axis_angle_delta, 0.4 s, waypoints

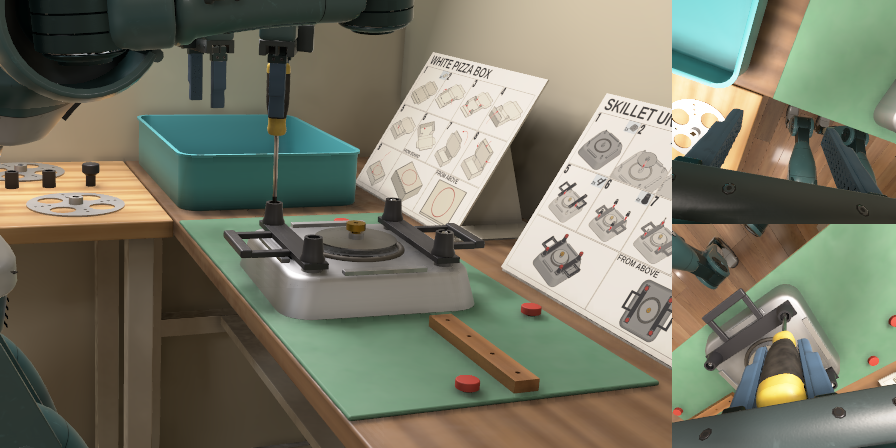R 396 32 1035, 0 0 -100, 52 85 0, 29. L 400 296 1011, 1 -1 -100, 0 -100 1, 80. Base. Camera -233 -1226 1241, 49 84 -25, 87 -49 6

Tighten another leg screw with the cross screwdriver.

right position: 0.1 0.1 -0.3; rotation: -0.01 0.00 -1.00 43.2; gripper: 0.0
left position: 0.0 0.0 0.0
base: 0.0 0.0 0.0
